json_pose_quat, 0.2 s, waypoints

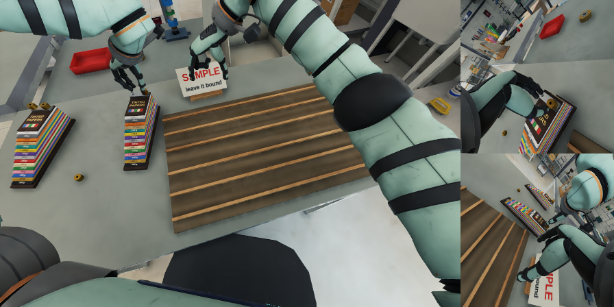R 544 133 152, 0 0 -100, -16 99 0, 50, tips 13 -3 104, 12 82 105, 5 36 62. L 537 355 105, 0 0 -100, -12 -99 0, 23, tips 12 -22 104, 20 -57 105, 5 -57 105. Base. Head 9 49. Camera 178 14 425, 48 10 -87, 15 -99 -3
{"right": {"position": [0.544, 0.133, 0.152], "rotation": [0.001, -0.081, 0.997, 0.000], "gripper": 0.050, "thumb": [0.013, -0.003, 0.104], "index": [0.012, 0.082, 0.105], "middle": [0.005, 0.036, 0.062]}, "left": {"position": [0.537, 0.355, 0.105], "rotation": [0.002, 0.998, -0.059, -0.002], "gripper": 0.023, "thumb": [0.012, -0.022, 0.104], "index": [0.020, -0.057, 0.105], "middle": [0.005, -0.057, 0.105]}, "base": [0.000, 0.000, 0.000], "head": [0.151, 0.849]}

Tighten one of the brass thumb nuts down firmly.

{"right": {"position": [0.545, 0.133, 0.152], "thumb": [0.012, -0.003, 0.104], "index": [0.012, 0.081, 0.105], "middle": [0.005, 0.037, 0.062]}, "left": {"position": [0.538, 0.356, 0.108], "rotation": [0.003, 0.998, 0.057, -0.003], "thumb": [0.012, -0.021, 0.104], "middle": [0.005, -0.058, 0.105]}}
